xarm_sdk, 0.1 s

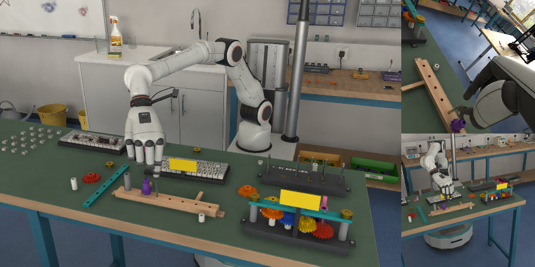R 724 -186 967, 4 3 -100, 85 53 5, 6, tips 21 47 177, 22 86 178, 8 62 105, -14 57 94, -31 55 84. Base. Camera 1560 249 1513, -86 -30 -41, -32 95 0
arm.set_servo_cartesian([724.5, -185.6, 967.3, 177.1, 0.1, 122.2])
arm.set_gripper_position(36)
arm.move_thumb(21.1, 47.1, 176.6)
arm.move_index(22.4, 86.1, 178.2)
arm.move_middle(8.4, 62.1, 105.1)
arm.move_ring(-13.9, 57.2, 94.0)
arm.move_little(-30.6, 55.5, 84.2)
base.move(0.0, 0.0, 0.0)

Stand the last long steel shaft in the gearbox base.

arm.set_servo_cartesian([724.5, -185.7, 948.2, 177.1, 0.1, 122.2])
arm.move_thumb(21.2, 46.5, 176.4)
arm.move_index(21.8, 86.8, 178.3)
arm.move_middle(8.3, 62.4, 104.7)
arm.move_ring(-13.9, 57.1, 93.8)
arm.move_little(-29.5, 55.7, 84.0)
base.move(-0.1, -0.2, 0.0)
